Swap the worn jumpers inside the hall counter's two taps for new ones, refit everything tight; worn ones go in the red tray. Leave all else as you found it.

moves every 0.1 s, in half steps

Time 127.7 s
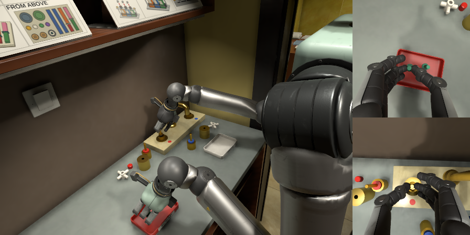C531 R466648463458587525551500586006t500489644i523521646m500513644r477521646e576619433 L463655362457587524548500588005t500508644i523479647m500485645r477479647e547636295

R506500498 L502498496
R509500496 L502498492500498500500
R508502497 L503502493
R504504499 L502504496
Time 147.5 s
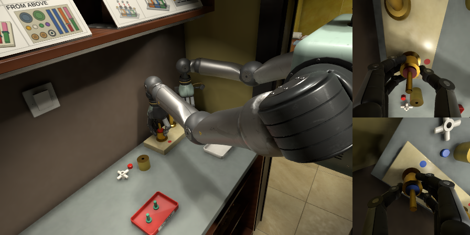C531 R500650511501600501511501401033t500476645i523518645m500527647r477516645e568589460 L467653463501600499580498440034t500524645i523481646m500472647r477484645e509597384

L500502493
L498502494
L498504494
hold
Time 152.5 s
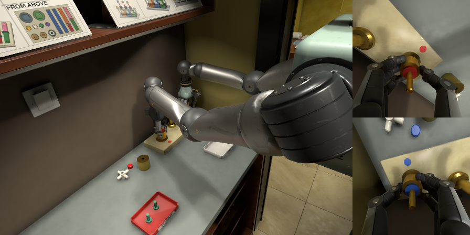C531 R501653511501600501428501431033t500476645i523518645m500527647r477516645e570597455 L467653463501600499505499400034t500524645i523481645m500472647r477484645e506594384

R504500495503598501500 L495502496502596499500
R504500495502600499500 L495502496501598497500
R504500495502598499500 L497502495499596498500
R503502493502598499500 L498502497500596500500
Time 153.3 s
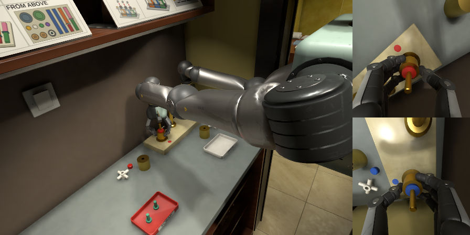C531 R502653510501600501431500572033t500476645i523518645m500527647r477516645e570602451 L466654464501600499400501491034t500523644i523480645m500471647r477484645e498577388

R501500494500562500500 L502502496500592500500e504506499
R503500493500534500500 L502502496502582499500e503504501
R501500494500510500500 L501502494502564499500
L503502493500536500500
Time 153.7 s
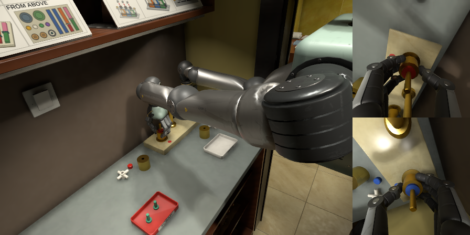C531 R502653510501600501449500586033t500476645i523518645m500527647r477516645e569602451 L466654465501600499410502544034t500522644i523480645m500470647r477484645e499577388

L502502492500512500500
hold
L500502493
hold
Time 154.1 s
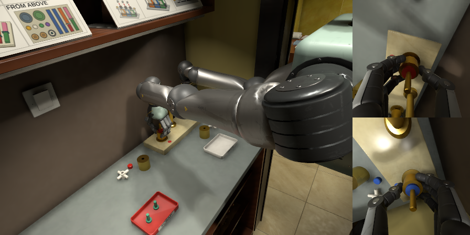C531 R502653510501600501449500586033t500476645i523518645m500527647r477516645e569602450 L466654465501600499411502546034t500522644i523480645m500471647r477484645e499577388

hold
R501496497500500500500 L501496494t500490497r500502499
hold
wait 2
L503496493
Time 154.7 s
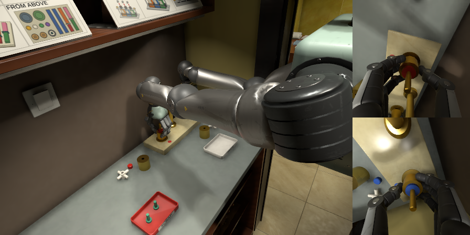C531 R502653510501600501449500586033t500476645i523518645m500527647r477516645e569602450 L466654465501600499411502546034t500522644i523480646m500471647r477484645e499577388

hold
hold
hold
R502496496 L503496493
hold
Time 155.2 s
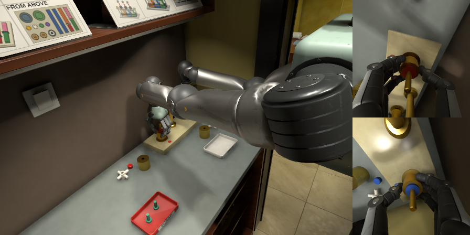C531 R502653510501600501449500586033t500476645i523518645m500527647r477516645e569602450 L466654465501600499411502546034t500523644i523480646m500471647r477484644e499577388

hold
hold
hold
R502500496t500507498i500499500m500490498 L501500494t500494499i500503499m500510498r500501500
R501502494501498497500t500501500i500499500m500499500 L500504493t500499500i500501500m500501500r500501500
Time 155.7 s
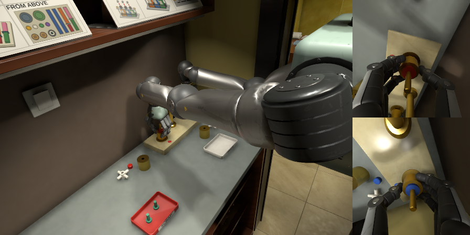C531 R502653510501600501449500586034t500476645i523518645m500528647r477516645e569602450 L466654465501600499411502546035t500523645i523480646m500470647r477484645e499577388

Rt500499500i500501500m500501500r500501500 Lt500501500i500499500m500499500r500499500
R502502496500498500500r500501500 Lt500501500
Rt500499500i500501500m500500499r500502500 Lt500501500i500499500r500498500
R502500496500496500500t500498500i500501500 L503502493500496500500t500502500i500499500m500500499
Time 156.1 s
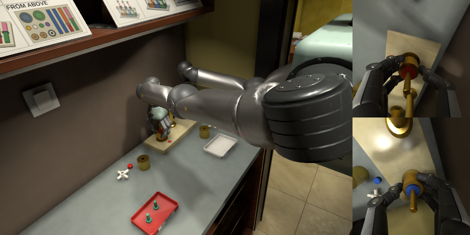C531 R502653510501600501447500585038t500475645i523520645m500530647r477517645e569602450 L466654465501600499411502545038t500524645i523478646m500468647r477482645e499577388

R501498497499476498500t500495500i500505500m500504500r500505500 L504500492500474500500t500505500i500496500m500497500r500495500
R499498498499450498500t500492500i500511501m500508500r500512501 L503498491501450502500t500509500i500489500m500493500r500486501
R499496498500426500500t500490499i500514501m500511500r500515501 L503496491501426502500t500510500i500489501m500491500r500484502
R501494497500410500500i500510501m500506500r500512501 L506496491500410500500t500508500m500495500
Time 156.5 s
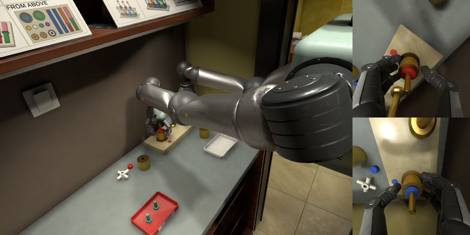C531 R501653510502600501416501555054t500467645i523531646m500538647r477529646e570602451 L466654464501600499400501503053t500532645i523468646m500461647r477469646e499581386

R501492497500402500500m500501500 L507494493500402500500m500499500r500494501
R500494500499402498500t500498500m500498500 L507494493498402501500m500502500e520538494
R500496500499402498500i500501500m500497500 L505496494498400501500i500499500m500503500
R501496497497402499500m500496500 L504498495500400500500m500504500
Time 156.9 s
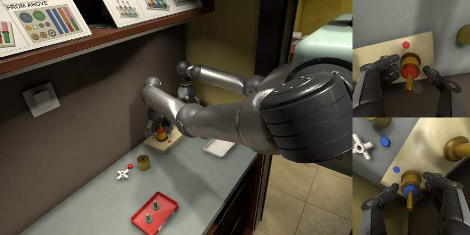C531 R501653510502600502402502482056t500464645i523534646m500537647r477534646e570601452 L466654464501600499426500433055t500536645i523466647m500463647r477466647e504591385

R502498496497402499500 L502498496500402500500
R501498497499402498500 L502498496498404501500
R502498499499402498500 L502498496498402501500
R503496498497400499500 L502500496498400501500
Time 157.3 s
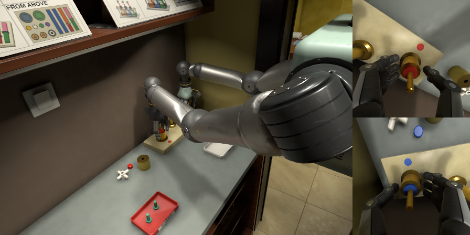C531 R501653510502600502441503419054t500464645i523534646m500535647r477534646e569597455 L467654464502600499492499400053t500536645i523466647m500465647r477466647e507595384

R502496496497402499500r500501500 L502498496498402501500
R501498494499402498500 L502496496498402501500
R502496496500400500500 L502498496501400502500
R502496496497404499500 L501498497499404503500
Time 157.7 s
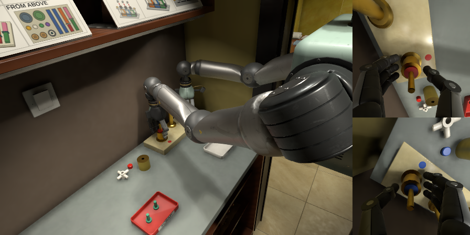C531 R501653510501600502513502401054t500464645i523534646m500535647r477534646e569590460 L467654464502600500563499422053t500536645i523466647m500465647r477466647e510597384

R502496496497404499500 L502498496498404501500
R503496498499404498500e495462518 L501496497498404501500
R504498495499418498500 L501498494500418500500
R503496493500438500500 L501496494500438500500
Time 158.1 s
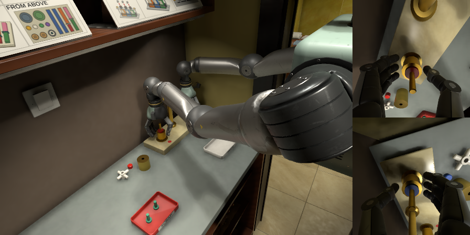C531 R501653510501600502571500430054t500464645i523534646m500535647r477534646e568583464 L466654464502600500597498478053t500536645i523466647m500465647r477466647e511594387

R504494495500466500500 L501498494498466501500
R504496495
L502498496500500500500
hold
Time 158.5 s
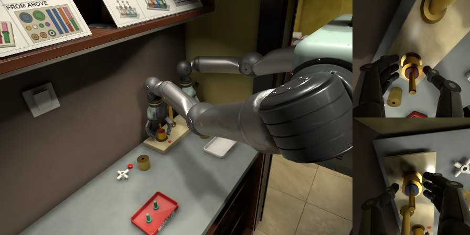C531 R501653510501600502578500437054t500464645i523534646m500535647r477534646e568581465 L467654464502600499599498488053t500536645i523466647m500465647r477466647e511592388

hold
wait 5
Rt500504500i500497500m500496500r500497500 Lt500497500i500504500m500504500r500504500
Rt500507500i500493500m500493500r500493500 Lt500493500i500507500m500507500r500507500
Rt500510500i500490500m500490500r500490500 Lt500490500i500510500m500510500r500510500
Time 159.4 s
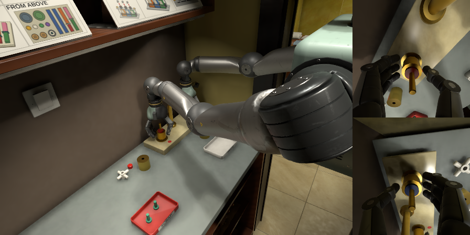C531 R501653510501600502578500437051t500465645i523533646m500533647r477533646e568581465 L467654464502600499599498487050t500535645i523467647m500467647r477467647e511592388

Rt500511500i500489500m500489500r500489500 Lt500488500i500511500m500511500r500511500
Rt500512500i500489500m500496500r500489500 L501498494500502500500t500488500i500511500m500512500r500511500
R504496495500506500500t500502499i500501500m500498499r500501500 L501498494500506500500t500498499i500500499m500501499r500500499
R504498495500526500500t500507497i500501499m500494498r500501499 L499498496501526502500t500493497i500500499m500504498r500500499
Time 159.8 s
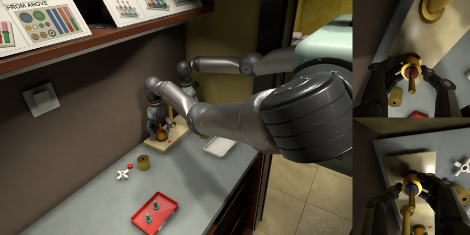C531 R501653510501600502576500435038t500472646i523521647m500529648r477521646e568581465 L467654464502600499599498485036t500527646i523480647m500474648r477480647e511592388

R504498495501550502500t500513495i500499499m500491497r500499499 L499498496503550501500t500487495i500501498m500507497r500501498
R504496495501574502500i500497499r500497499 L500498493502574499500t500486495i500503499r500503499
R503496493501590502500t500510497i500497499m500491498e503532483 L500496493502590499500t500484496i500506499m500510498r500505499
R504496492503600501500t500511497i500497499r500498499 L498496494502598499500t500486496
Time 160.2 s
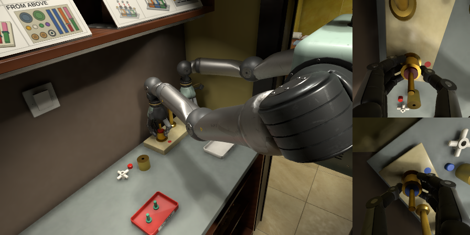C531 R501653511501600502534501406035t500475644i523520645m500527647r477521645e569587462 L467654464502600499578498438034t500525644i523481645m500474647r477481645e511596385

R504496492503602501500t500512497m500489498r500497500 L495496493502600499500t500486496m500512498r500504500
R503496493501600502500t500514496i500497500r500497500 L497496495503602501500m500512497
R502496492501600502500 L497496495503602501500
R502496492503598501500t500514496i500497500m500487498r500498500 L497496495502600499500
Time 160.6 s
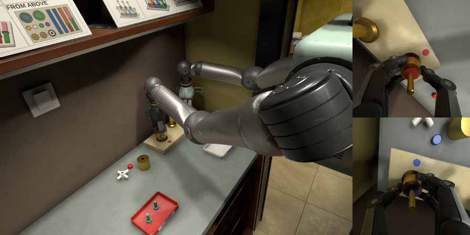C531 R501653511501600501459502409035t500475645i523518645m500527647r477518645e570595457 L467654464501600499513499401034t500525645i523484645m500473647r477483645e509597384

R502498492503598501500m500487497 L497496495502598499500m500513497r500501499
R502498492501598502500t500515495i500497499m500486497r500498499 L497496495502598499500
R502498492501598502500 L498496497502598499500t500485495i500502499m500515496r500503499
R500498493502602499500 L498496497502602499500
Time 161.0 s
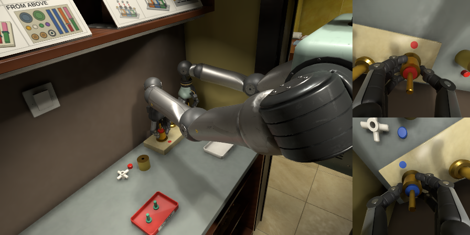C531 R502653510501600501408501461034t500476645i523517645m500528647r477517645e570600453 L467654464501600499443500418034t500524644i523484645m500473647r477483645e505593384

R500498493502598499500m500485496r500499500 L499496496502600499500
R500498493503598501500 L499496496502600499500e476456512
R500496493503600501500 L499496496500602500500
R498496494503600501500 L501496494500602500500
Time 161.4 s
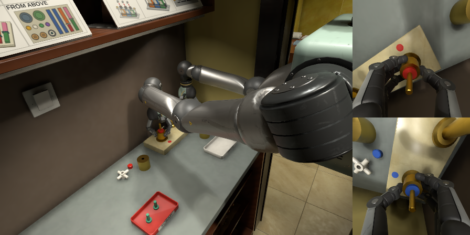C531 R502653510501600501406501535034t500476644i523517645m500528647r477517645e570602451 L466654464501600499402501480033t500524644i523484645m500473647r477483645e501586385

R498498494503596501500 L501496494502596499500
R499496496502582499500 L501496494502582499500
R499496496502564499500 L503496493500564500500
R501498497500536500500t500512497i500498500m500486497r500499500 L502496492500536500500
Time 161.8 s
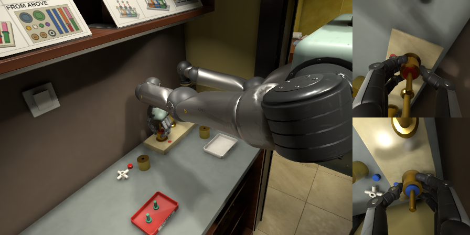C531 R501653510502600501444500583034t500476644i523517645m500528647r477517645e569602451 L466654464501600499409501541033t500524644i523484644m500473647r477483645e498578387

Rt500509497i500499500m500487497r500501500
Rt500511497
Rt500513496i500498499m500486497r500499500
Rt500510497i500500499m500488497r500501500 L503496493500500500500
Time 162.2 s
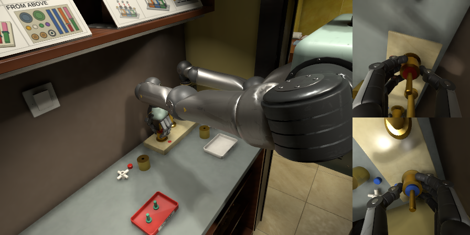C531 R501653510501600500448500586034t500476645i523517645m500528647r477517645e569601451 L466654464501600499411501546033t500524644i523484644m500473647r477483645e498577387

hold
hold
Ri500499500
Lt500487496i500502500m500516496r500504499
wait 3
Rt500509497
Rt500504499m500494499 Lt500494499i500501500m500507499r500502500
Rt500499500i500501500m500500501 L502496492500498500500t500501500i500499500m500500501r500499500
Rm500501500r500501500 Lm500499500
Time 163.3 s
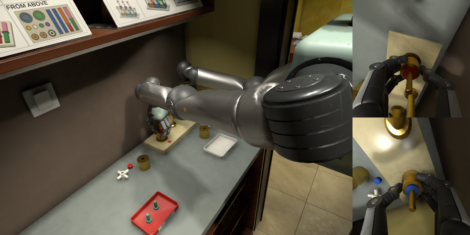C531 R501653510502600500448500586037t500474645i523518645m500529648r477518645e569601451 L466654464501600499411502546037t500526645i523484645m500471648r477482646e498577387

Li500499500
Rt500499500i500502500m500501499r500502500 Lt500501500i500499500m500499499r500499500
R502496496502496499500i500502500m500502500r500503500 L503498493500496500500t500501500i500498500r500498500
R502496496502474499500t500495500i500507501m500505500r500507501 L503498493500476500500t500505500i500493501m500495500r500493500
R501498497500450500500t500491500i500512501m500507500r500512501 L503498493500450500500t500509500i500487501m500493499r500486500
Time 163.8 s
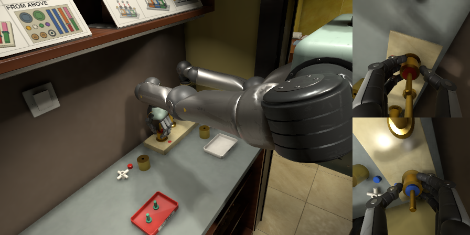C531 R501653510502600501441500581041t500472645i523521645m500531647r477522645e569602451 L466654464502600499408502538040t500527645i523481645m500469647r477479646e498578387

R501498497498426501500i500513501r500512501 L504498495498426501500t500509500i500485501m500493499r500484500
R502498499498410501500t500494500r500509501 L507496495498410501500m500497500r500490501
R502496499499404498500m500500499 L507496495501402502500m500500499r500496501
R502496499499402498500m500498499 L504498495500402500500m500502500
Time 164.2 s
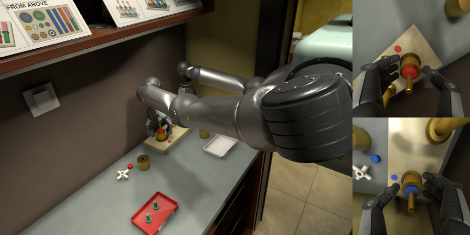C531 R501653510502600501404501529054t500465645i523533646m500536647r477533647e570602451 L466654464501600499403501474054t500535645i523467646m500464647r477465647e500584386

R502496496499402498500m500498500 L504498495498402501500
R502498496497402499500r500501500 L504496495498400501500i500499500
R503498498497402499500 L504498495500402500500
R503498498500402500500 L502498496500402500500
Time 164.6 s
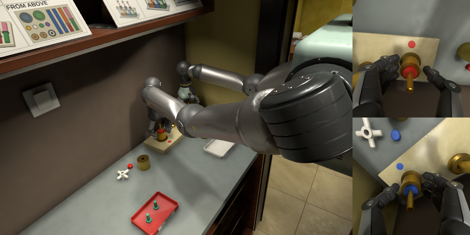C531 R501653510502600501407502464053t500464645i523534646m500535647r477534647e570599454 L466654464502600499440500420053t500536645i523466646m500465647r477465647e504592384

R501496497500402500500 L502498496498402501500
R501498497497400499500 L502496496498400501500
R502496496499400498500 L502498496498400501500
R502496496499402498500 L502498496498404501500
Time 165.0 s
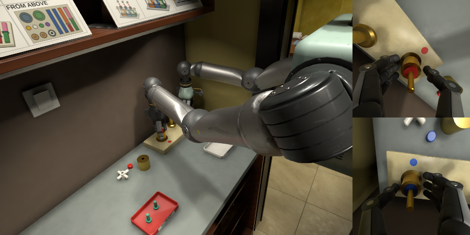C531 R501653510501600502466502406052t500464645i523534646m500534647r477534647e569594458 L467654464502600499520499402053t500536645i523466646m500465647r477465647e508596384

R502496496499402498500 L502498496498402501500
R502496496497402499500 L501498497499402503500
R504496495499400498500 L502498496499400503500
R504496495499404498500 L502498496498404501500
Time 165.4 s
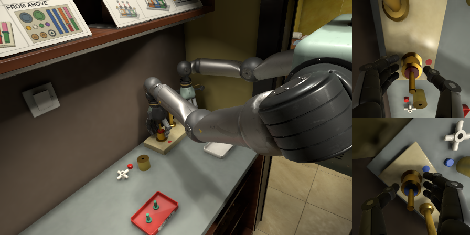C531 R501653510501600502541501409052t500464645i523534646m500534647r477534647e569585463 L467654464501600500582499443053t500536645i523466646m500465647r477465647e510596385

R502498496499420498500e494472509 L502498496500420500500
R502496496500438500500 L499496496500438500500
R503496493500466500500 L501496494498466501500
R504496495 L502496496
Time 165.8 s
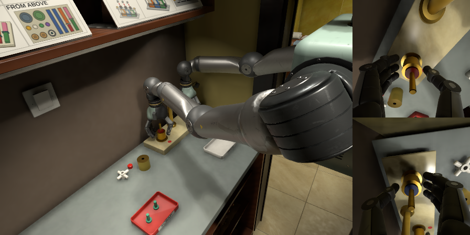C531 R501653510501600502577501436052t500464645i523534646m500534647r477534647e568581465 L466654464502600500599498486053t500536645i523466646m500465647r477465647e511594387

L502498496500500500500
hold
R501496494500500500500t500502500i500499501m500498500r500498500 L501498494t500498500i500501501m500502500r500502500
Rt500505500i500495501m500494500r500495500 Lt500495500i500505501m500505500r500506500
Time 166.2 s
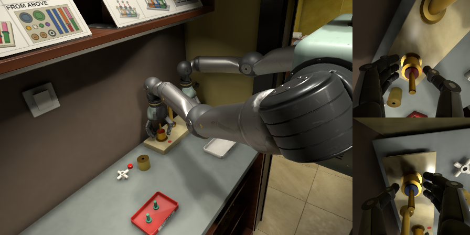C531 R501653510501600502578500437052t500464645i523534646m500534647r477534647e568581465 L467654464502600499599498487052t500536645i523466646m500466647r477466647e511593387

Rt500509500i500492500m500491500r500491500 Lt500491500i500508500m500508500r500509500
R504496495500502500500t500511500i500489500m500489500r500489500 Lt500489500i500511500m500511500r500511500
Rt500512500i500489500m500489500r500488500 Lt500488500i500511500m500512500r500511500
Rt500501500i500500499m500499500r500501500 Lt500498500i500501500m500501500r500501500
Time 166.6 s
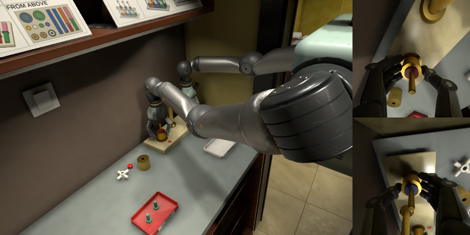C531 R501653510501600502577500437037t500472645i523523647m500527648r477523647e568580465 L467654464502600499599498487038t500529646i523476647m500473647r477477647e511594387

R504498495500504500500t500505498i500501499m500496498r500501499 L499498496500506500500t500493497i500500499m500503498r500501499
R504498495500526500500t500511496i500499499m500493497r500499499 L499498496500526500500t500487495i500502498m500507497r500502498
R502498496501552502500t500514495i500496499m500491497r500495498 L499498496503550501500t500485495i500504498m500508497r500504498
R504498495501576502500 L499498496503576501500t500484496i500506499m500510498r500506499
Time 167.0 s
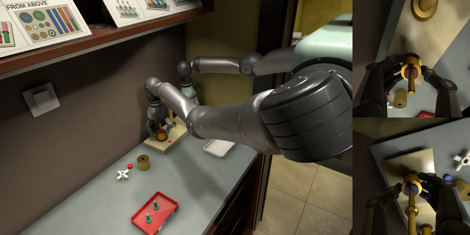C531 R501653510501600501564501423036t500474645i523522646m500527647r477522646e568582464 L467654464502600499595498468037t500527645i523479645m500472646r477479645e511595386

R504496492501592502500t500514496i500495499m500488498r500495499e503532486 L498496494502594499500t500485496m500511498r500504499
R503496493503600501500e502536482 L497496495502600499500
R503496493503602501500 L497496495503602501500i500501500
R504498492501598502500m500488497 L497496495503600501500
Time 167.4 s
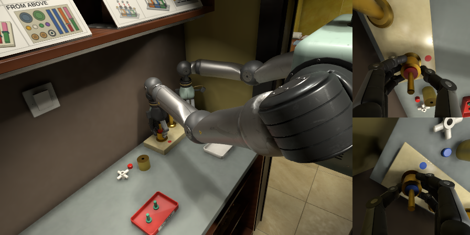C531 R501653511501600502496502400036t500474645i523518645m500527647r477518645e569590461 L467654464501600499549499413037t500526645i523482645m500472647r477483644e509597384

R504498492501598502500 L498496497502600499500m500512497
R502498492503600501500 L498496497502600499500
R502498492503600501500m500488497 L498496497502600499500
R502496492503598501500 L498496497502600499500
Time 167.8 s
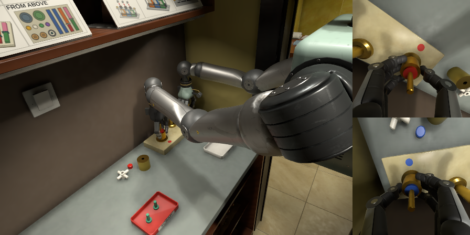C531 R501653511501600502429502430035t500474645i523517645m500527647r477517645e570597456 L467654464501600499476499403037t500526645i523482645m500472647r477483644e506595384

R502498492502598499500 L501496497502598499500
R502498492503602501500 L501496497502602499500e479462508
R502498492503600501500 L501496497502602499500
R500496493501600502500 L502496496502600499500
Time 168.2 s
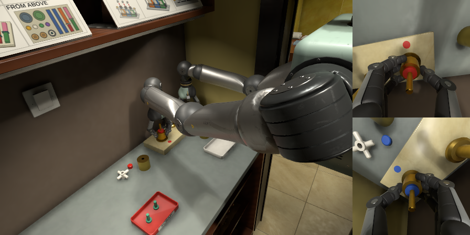C531 R502653510502600501400502498035t500475645i523517645m500528647r477518645e570601453 L466654464501600499416500445037t500525645i523482645m500471647r477483644e502589385

R500498493501600502500 L502496496502600499500
R500498493503602501500 L502496496502602499500
R500496493502596499500 L504496495502596499500t500487496i500504499m500516497r500502500
R499496496502584499500t500514496i500498500m500484497r500497500 L503496493502582499500
